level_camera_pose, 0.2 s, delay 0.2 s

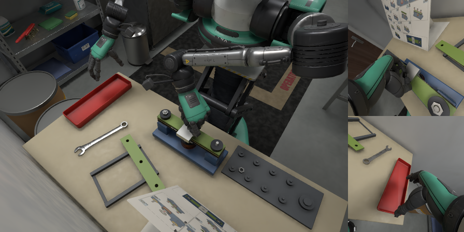R -277 587 669, 1 100 -1, -74 1 -67, 96, tips 15 -12 123, 21 106 124, 4 106 125, -13 107 122, -28 104 102. L 34 589 387, 1 100 0, -47 0 88, 7, tips 18 -32 106, 18 -62 108, 6 -45 63, -10 -43 56, -22 -42 51. Base. Camera 1542, -2 80 60, 100 3 0
R431647417501600499426501433096t500500500i500500500m500500500r500500500l500500500 L509647347501600500453500588007t500500500i500500500m500500500r500500500l500500500 B500500500

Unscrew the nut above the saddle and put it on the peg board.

L509647346500600500540500592018t499510502i499493500m500502507r500501504l500501503
